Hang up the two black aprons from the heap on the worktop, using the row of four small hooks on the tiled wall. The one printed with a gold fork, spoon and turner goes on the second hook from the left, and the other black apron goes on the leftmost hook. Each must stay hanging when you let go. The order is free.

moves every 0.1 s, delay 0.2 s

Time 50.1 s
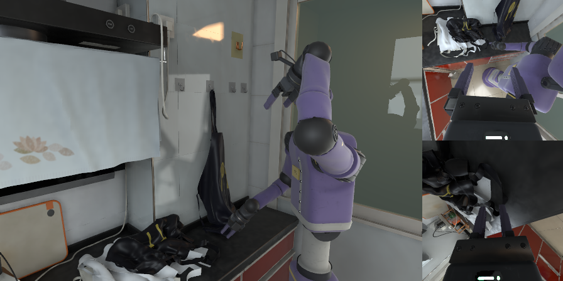C510 R518656517438578509578563492024e593595535 L550508442467568565587494549068e556521380

hold
R501499501
hold
hold
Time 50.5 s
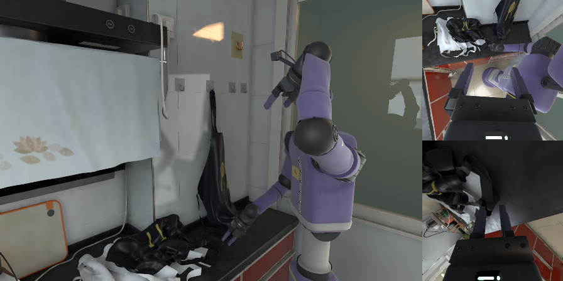C510 R519663513440580504580560494024e591597532 L550508442467568566587494549068e556521380

R500500501
hold
hold
hold
R490509500500497498496
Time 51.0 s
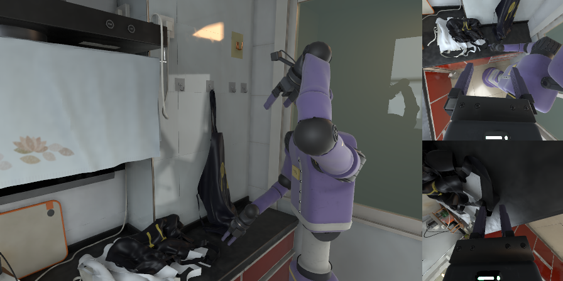C510 R519663514441580504580560494024e591597532 L550508442467568566587494549068e556521380

R480517500500495496500
R483517501500496497500
R491515501
R497514500
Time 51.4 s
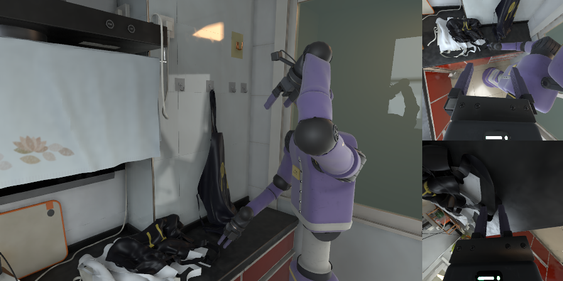C510 R514667514443582502582557497020e585597531 L550508442467568565587494549068e556521380

R499513500
R500507500
hold
hold
